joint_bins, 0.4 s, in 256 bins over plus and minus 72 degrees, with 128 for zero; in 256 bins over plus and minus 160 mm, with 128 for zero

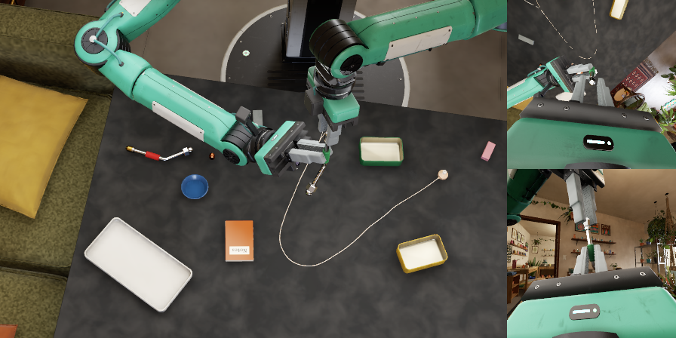R joints 64 47 -73 106 -113 -35 -5, 644 -95 331, 41 68 60, 79 -60 15, 12. L joints 119 -1 -90 61 -75 99 -7, 635 -89 398, 20 3 -98, 92 34 19, 23. Torso joints 499. Camera 1323 -272 1718, -42 3 -91, 1 100 3

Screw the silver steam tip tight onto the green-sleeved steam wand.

128 128 128 128 128 128 128 0 132 128 121 128 135 125 217 53 128
